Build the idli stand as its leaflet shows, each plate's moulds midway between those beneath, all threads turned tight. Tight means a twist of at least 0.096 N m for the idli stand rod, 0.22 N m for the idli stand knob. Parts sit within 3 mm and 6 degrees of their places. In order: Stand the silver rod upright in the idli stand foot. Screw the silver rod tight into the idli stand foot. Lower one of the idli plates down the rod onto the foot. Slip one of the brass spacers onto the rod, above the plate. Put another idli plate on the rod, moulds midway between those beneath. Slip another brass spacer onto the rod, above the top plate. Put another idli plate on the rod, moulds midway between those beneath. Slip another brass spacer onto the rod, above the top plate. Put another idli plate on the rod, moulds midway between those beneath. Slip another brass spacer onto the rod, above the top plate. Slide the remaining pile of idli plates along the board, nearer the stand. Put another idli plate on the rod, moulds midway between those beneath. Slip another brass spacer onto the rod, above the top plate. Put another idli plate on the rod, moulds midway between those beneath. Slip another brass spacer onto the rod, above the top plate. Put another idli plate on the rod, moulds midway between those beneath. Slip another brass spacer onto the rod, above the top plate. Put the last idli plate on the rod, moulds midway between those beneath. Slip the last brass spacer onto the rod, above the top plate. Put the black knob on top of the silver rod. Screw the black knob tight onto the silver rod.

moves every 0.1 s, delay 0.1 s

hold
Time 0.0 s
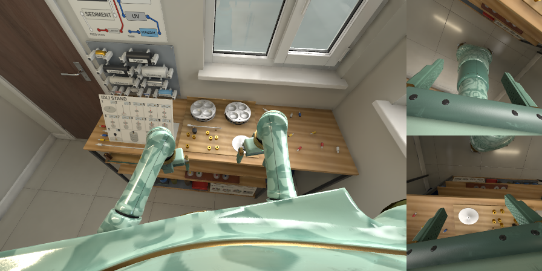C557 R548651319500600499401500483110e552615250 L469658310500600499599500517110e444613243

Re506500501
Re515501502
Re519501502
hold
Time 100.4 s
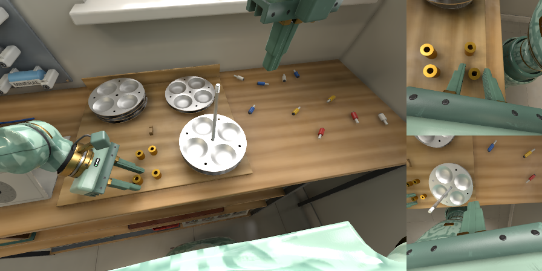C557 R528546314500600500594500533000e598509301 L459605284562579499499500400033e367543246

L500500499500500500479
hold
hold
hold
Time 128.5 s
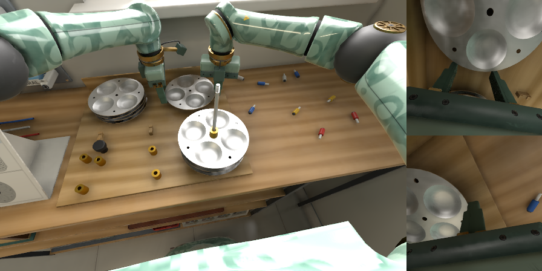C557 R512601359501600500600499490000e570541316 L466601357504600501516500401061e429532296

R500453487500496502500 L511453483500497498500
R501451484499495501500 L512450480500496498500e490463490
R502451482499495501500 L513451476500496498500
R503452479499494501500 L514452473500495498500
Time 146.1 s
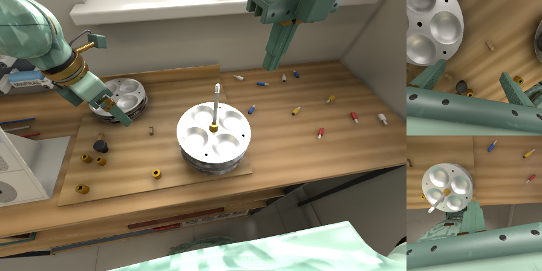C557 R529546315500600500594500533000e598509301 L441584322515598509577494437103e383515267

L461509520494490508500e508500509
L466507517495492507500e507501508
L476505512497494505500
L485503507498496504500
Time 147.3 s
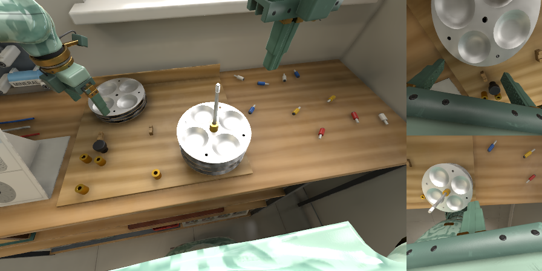C557 R529546314500600500594500533000e598509301 L420590333500600500588500452108e388513272

R500500499 Le508486500
hold
hold
L500499499
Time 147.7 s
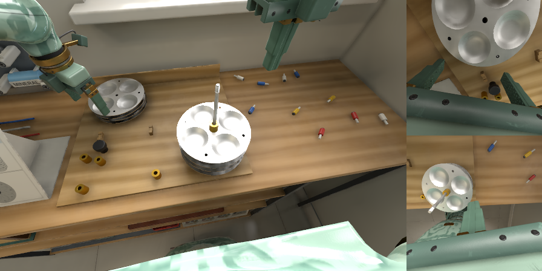C557 R528546314500600500594500533000e598509301 L420590333500600500588500452108e391507272

hold
hold
L499505500500501500500
L498513501500502500500
Re500500500 L498522501501502500500e492522503
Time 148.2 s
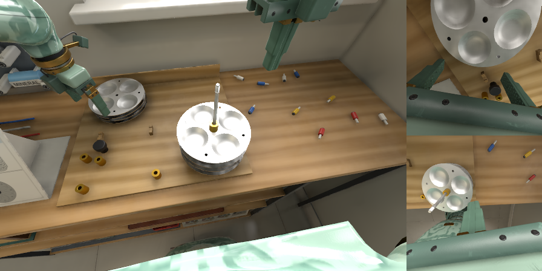C557 R528546314500600500594500533000e598509301 L419591333500600500587500451108e391508272

L498528501501502500500e489531503
L499529501e492531504
L501525502e497525505
L506517505500502500500
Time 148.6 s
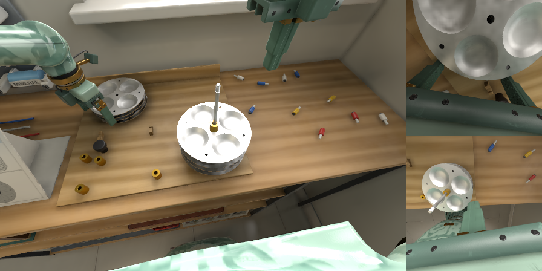C557 R529546314500600500594500533000e598509301 L419603334500600500586500449108e388519274

R500500500 L511509508500505500500
R500500504 L519503511500509500500
R499500510 L527501515501513499500
R497500518 L532500515501515499500
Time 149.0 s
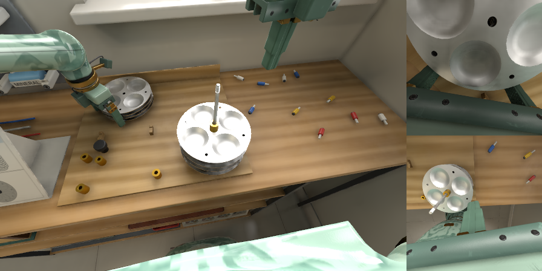C557 R528546316500600500594500533000e598509301 L425607338500600500581500441108e392525279

R495501525 L534499514500516500500
R492504529500501500500 L535499512500516500500
R488509530500503500500 L535499510501516500500
R484515529501505500500 L534499507501516500500
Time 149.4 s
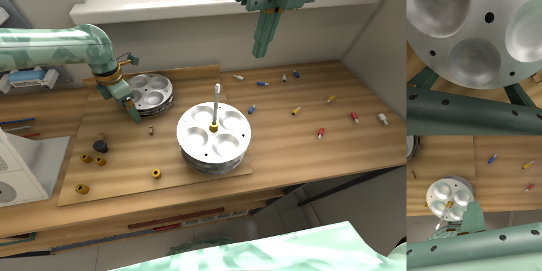C557 R525548327500600499595500532000e593509303 L439607344500600500565500424108e401527286

R482519526501506500500 L533499505500515500500
R480522524501507500500 L526499503500511500500e519500509
R479525523501508501500 L518499501500508500500
R478525522501508501500 L506496500
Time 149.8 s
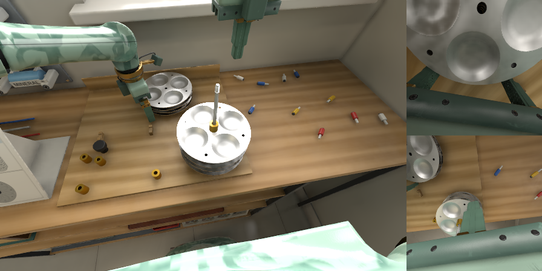C557 R517557339500600499597500522000e583512309 L452607346500600500548500413108e410529291

R478524522501507500500 L499490499501501500500
R478524522501507500500 L496480497
R478525522501508501500 L495472497500501500500
R479526519501507501500 L497470501500504499500
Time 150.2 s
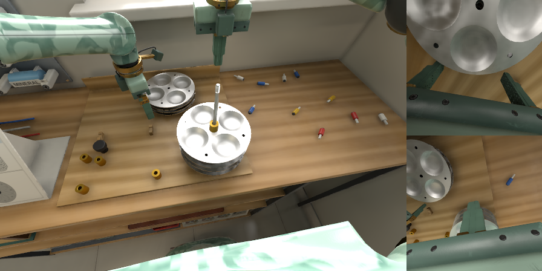C557 R508568349500600499599500511000e572519313 L452601346500600501546501411108e410526290

R481526516501506500500 L498473505500508499500
R483527511501504500500 L497480508500512499500
R485526506501503501500 L497488510500516498500
R488524502 L497491512500518498500
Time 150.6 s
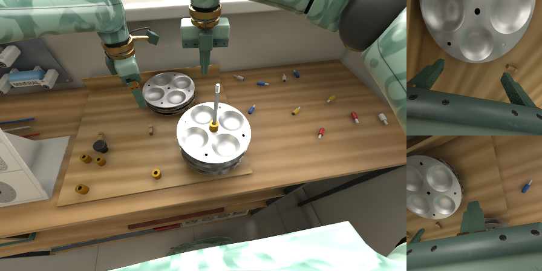C557 R500580355501600500600500504000e562526316 L451591348502600501533500406108e409522289

R491520500 L497492512501517498500
R494514499 L498494509501513499500
R496508498500500500500 L499496505501508499500
R498504499 L500497503501504499500
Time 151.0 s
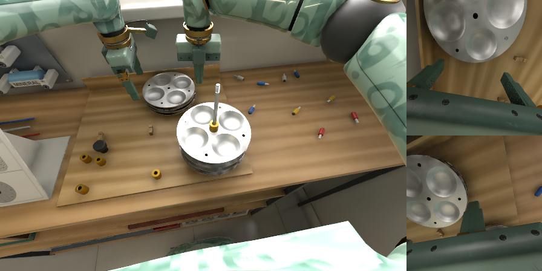C557 R496588355500600500600500503000e558531316 L450588353505600500510500401108e411525290

R500501499 L500499501500501500500
hold
hold
R500499499500503500500 L500499500500499500500
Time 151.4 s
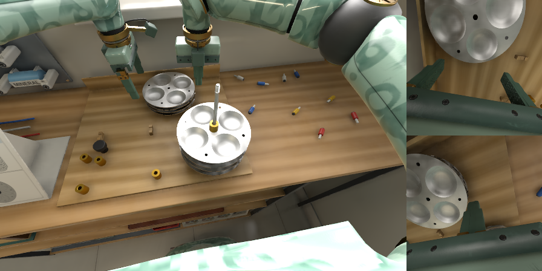C557 R496588355500600500600500503000e558532316 L450588354505600500508500400108e411525290

R499499497500506500500 L500499503500497500500
R499499495500511500500 L501499505501495500500
R499499494500515500500 L502500506501494500500
R499499493500516500500 L502500505500495500500
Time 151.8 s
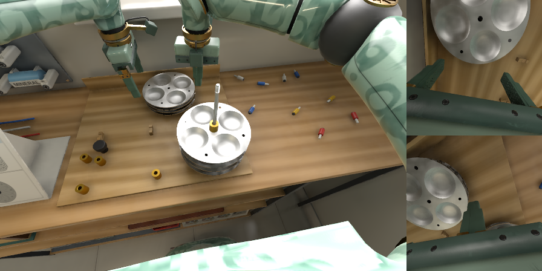C557 R496588354500600500599500490000e558532316 L450588355505600501514500401108e413525291

R499500493500515500500 L501500504500496500500
R499500494500512500500 L501499502
R499499496500508500500
R500499498
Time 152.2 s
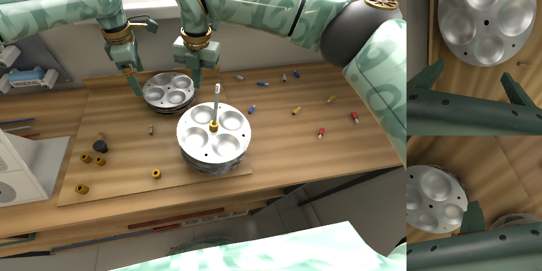C557 R495588352500600500595500470000e559533316 L450588357505600501518500402108e415526292

R501500499500501500500
hold
R500499499
R500500499 L500501499
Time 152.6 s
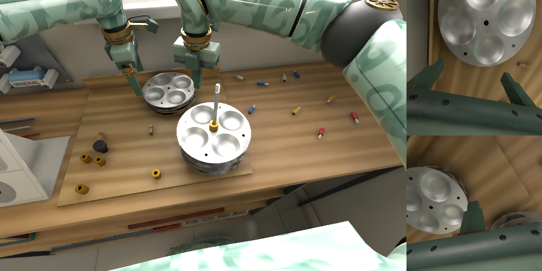C557 R495588351500600500595500468000e559534316 L450588357505600501518500402108e415526292

R499509499500501500500 L500509499
R499518498 L500517500e502506502
R499522499500501500500 L500521500
R499520500e499516500 L501519499
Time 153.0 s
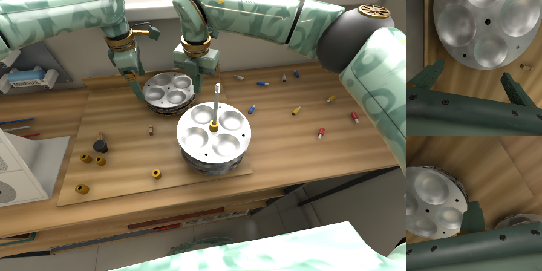C557 R495594351500600500594500467000e559536316 L450593357505600501518500402108e415527292

R498513500 L502514498
R497506500 L503506499
R495502501 L505501498
R494500501 L506500497
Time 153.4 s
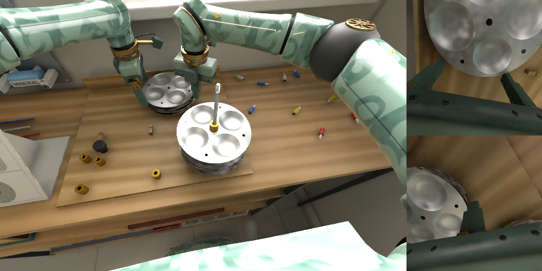C557 R494599351500600500594500467000e558540316 L451598357505600501518500402108e415530292

R495499501 L505499498
R496498501 L505498498
R497494500 L506495498
R498488499 L506490496
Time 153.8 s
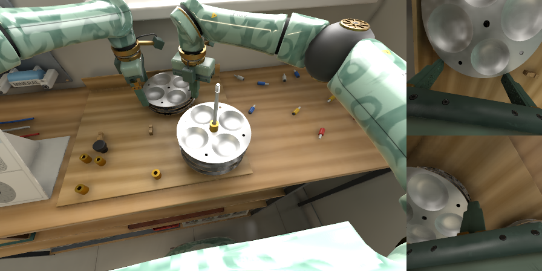C557 R493599352501600500594499466000e556540316 L452598356504600502519501402109e416530292

R500480496500498501500 L509481491500499499500
R504472493500496501500 L513473486500498499500
R508465488501494501500 L517467479500496498500
R512461485501492501500 L521463473499494498500e493469490
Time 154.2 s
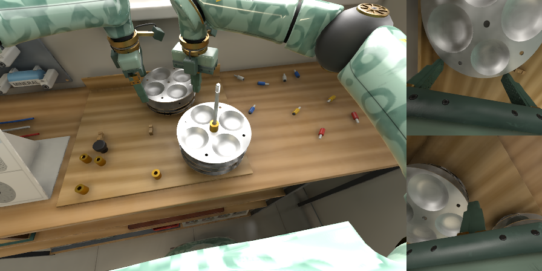C557 R495590350501600500595499470000e558536316 L454589353503600502523501403109e414525291

R514458482500491501500 L523459469499493498500e495466489
R514458481500491502500 L524459468499493498500e497466488
R514459481500491502500 L524460469499493498500
R514458481500490501500 L525459469500493498500
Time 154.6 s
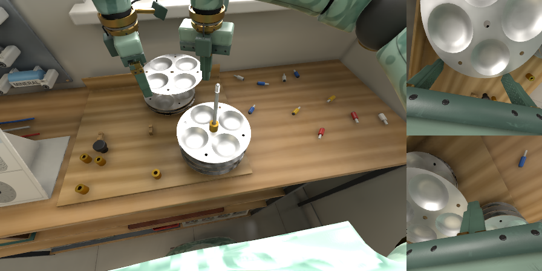C557 R502573343501600501598500482000e568526315 L462573340503600503536501407110e411511286

R513458480499490501500 L525459468500492498500
R513458480499490501500 L525459468499492498500
R514462480499490501500 L527462467499492498490
R514468479499490501500 L528467466499492498490
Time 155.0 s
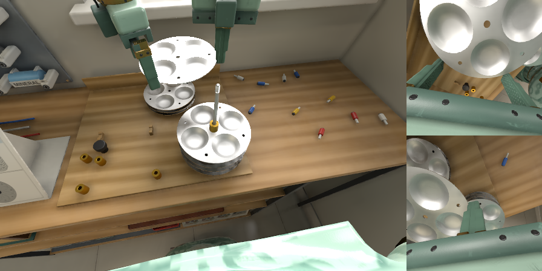C557 R510555336501600500600499496000e576514311 L470556327502600503548502412110e413497280

R515476477500489501500 L530476463500491497505
R516484475500488502500 L533485461500490497500e509483489
R518491474500487502500 L535492458500490498500e511487492
R518497473499486501500 L536497457500490498500e511492497
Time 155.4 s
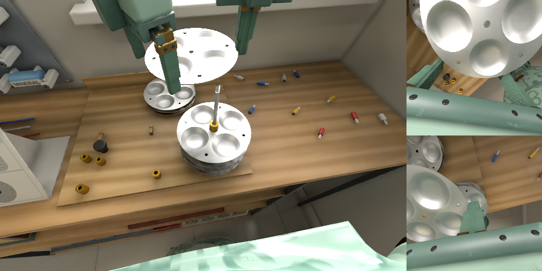C557 R519546326501600501599499513000e585508307 L481547311502600504563502422110e417486273

R516499474499487501500 L534499460500491497500e511498503
R513499476499489501500 L530499465500492497500e512498503
R509499482499492501500 L524499474499495497500e510500503
R505499487499494502500 L518498483500498497500e507504506
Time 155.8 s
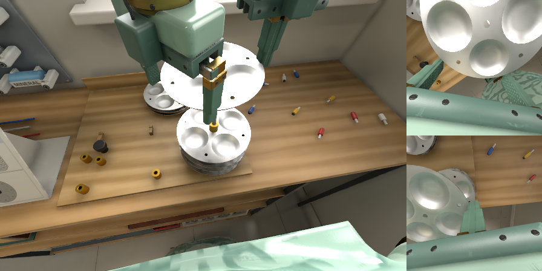C557 R527546317501600501595498530000e594508302 L492548295501600504576502435110e422482272

R500499493 L512498492e503505506
L507498498500503498500
hold
hold
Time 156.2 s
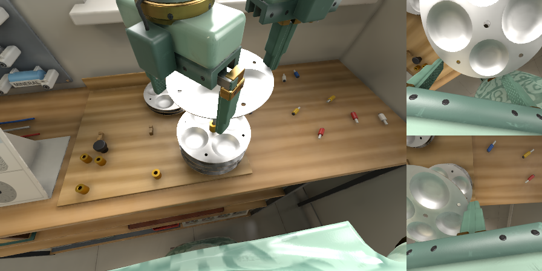C557 R528546315501600500594499533000e597509301 L495547292501600504578501438110e424483273

R496502496 L505501498
R495504494 L505503497
R495504495 L505503498
R496503497 L505502499
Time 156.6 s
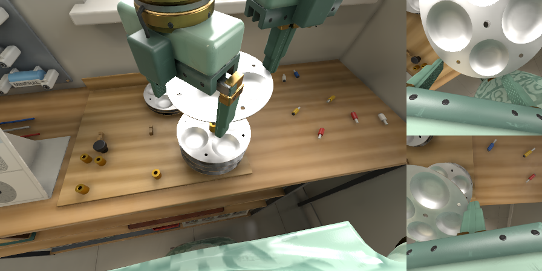C557 R528547314501600500594499533000e597509301 L494549291501600504578501437110e424483273

R496505498 L505503500
R496506498 L505504500
R496504498 L505503501
hold
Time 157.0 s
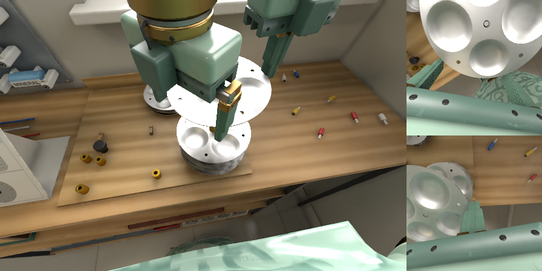C557 R528550314501600500594499533000e598511301 L494551291501600503578501438110e424484274

hold
hold
R496503498 L505502500
R496507498 L505505500
R496508498 L505506500
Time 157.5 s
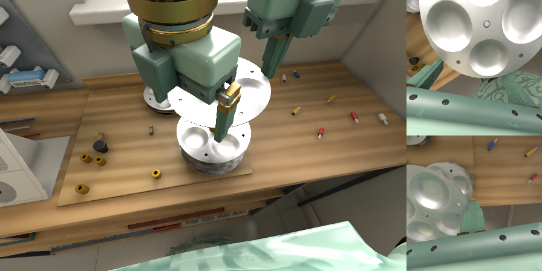C557 R528550314501600500594499533000e598511302 L494552291501600503578501437110e424484275

R496507498 L505506501
R496504497 L505503500
L505500500
R496500498
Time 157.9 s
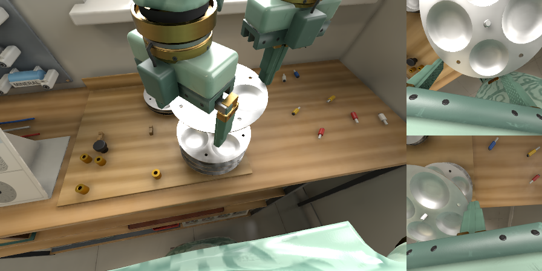C557 R528553314501600500594499533000e598513302 L494555291501600503578501437110e424486276

hold
R496501498 L506499501
R496508498500499501500 L506506500501503498500
R495517499500498501500 L506516500501502498500
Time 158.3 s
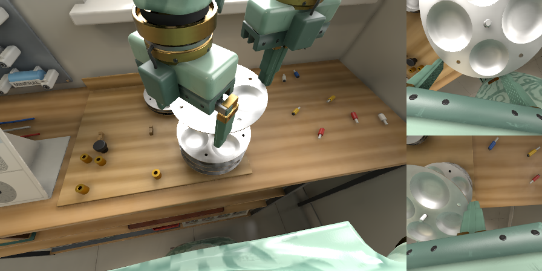C557 R528554314501600500594499533000e598513302 L494556291501600503578501437110e424486276

R495530500500497502500 L506529500501501498500
R495540501500497502500 L507538500501500498500
R495540500499497502500 L507538500
R495533499499497501500 L506531500502502498500
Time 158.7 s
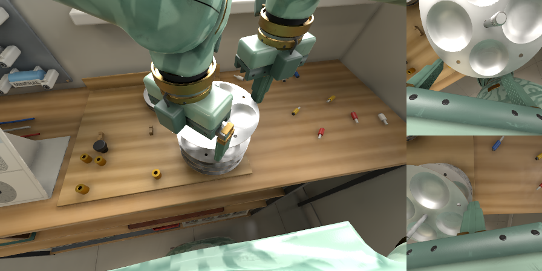C557 R528569315501600500593499536000e599520304 L495570291501600503580501441110e426491280

R495521498 L506520500502502498500
R496510498 L505509500
R500503499500499502500 L502502499
R502501501 L499499498
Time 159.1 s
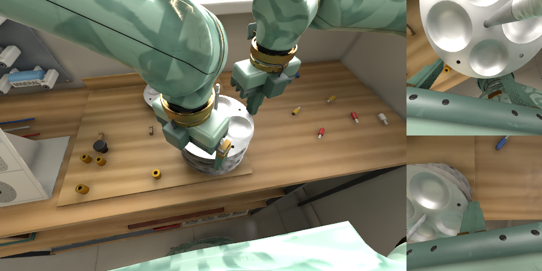C557 R528577315502600500592499538000e599526305 L495578290501600504581501442110e428495284

R502500501
L499500499
L499500499500501499500
hold
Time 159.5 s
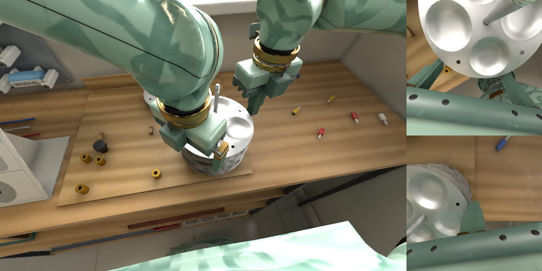C557 R529577315500600500592500539000e600526304 L495578290503600505580501440110e426495284

R500499499 L500499499
R501495499 L498498496
R502489500 L495498493500500500497
R502479500500501500500 L491499489501502499500
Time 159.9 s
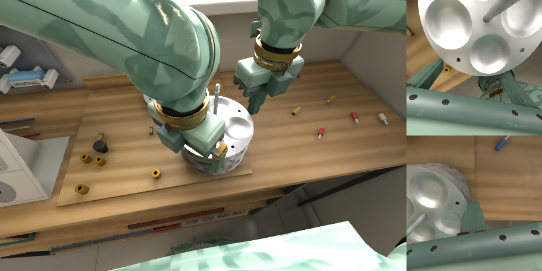C557 R529575315500600500592500539000e600526304 L494578289503600505580500439109e425495283

R502470500 L488499488502504497491
R500463498500502500500 L487501491503506495500
R498460497500503500500 L487504495504509494490
R498459498500502500500 L488506499504512492500
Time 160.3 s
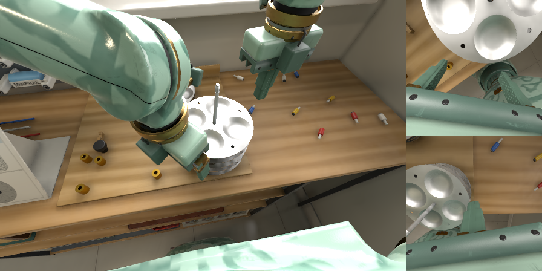C557 R529562315500600500593500536000e600519303 L489578285509599508575498434088e418495282

R498462498500502500500 L488507501505513491489
R498471498 L488508502506513491500
R499481498500501499500 L489508503506513491490
R500491499 L489507504506513490500
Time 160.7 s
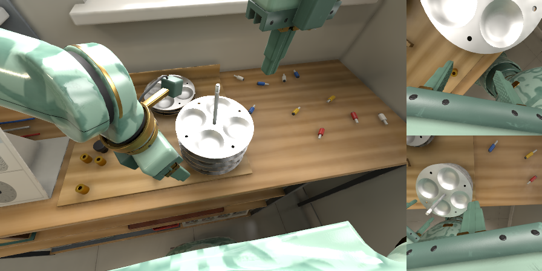C557 R529547315500600500594500534000e598511301 L484582286525596512560495420067e403505280

L489507505506513490489
L489506506506513490500
L488507507505513491490
L488510505506513491500
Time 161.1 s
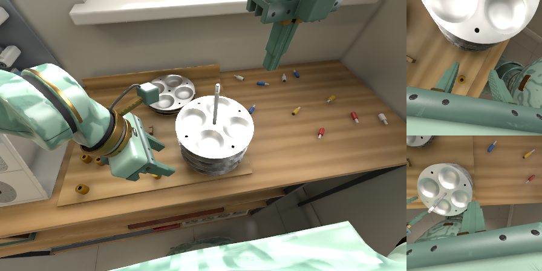C557 R529546314500600500594500534000e598509301 L479585289542590514542495409046e387519273

L488512501506513491491
L488516497506512491500
L489518495505510492497
L492515496503508495500
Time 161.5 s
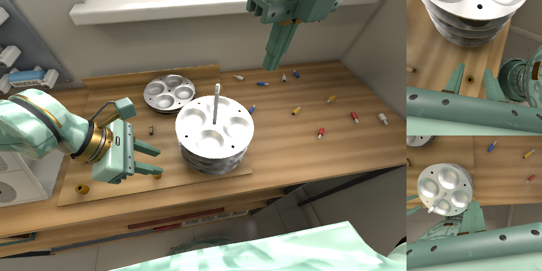C557 R529546315500600500594500534000e598509301 L473591289556582512523498403034e375533262

L494512499502506497500
L497506500
hold
hold
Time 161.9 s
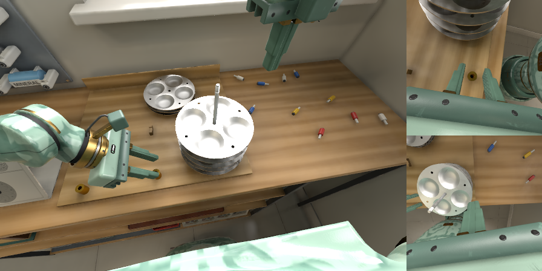C557 R529546315500600500594500534000e598509301 L471595288560579510516500401034e372538257

L500508499500500499500
L500517499
L500521499
L500519499
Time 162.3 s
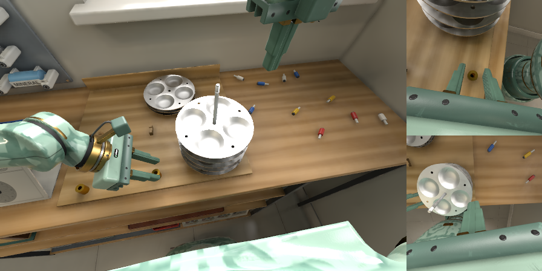C557 R529546315500600500594500534000e598509301 L471600288561579510516500401034e372541256

L500514500
L500508500
hold
hold
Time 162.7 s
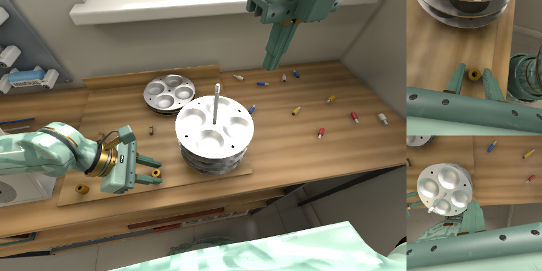C557 R529546315500600500594500534000e598509301 L471606288561579510516500401034e372545257

L500500499500500500479
hold
hold
L500499500
L500498500500500501492
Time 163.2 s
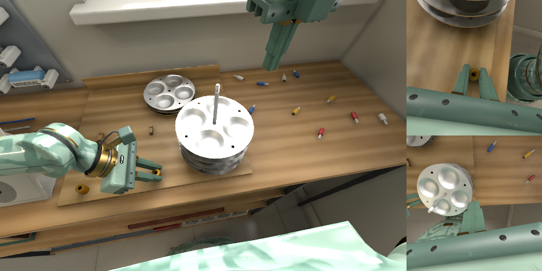C557 R529546315500600500594500534000e598509301 L471606288561579510516500401019e372545257

L501492500
L501484500
L503472501500499500500
L506461503501498499500
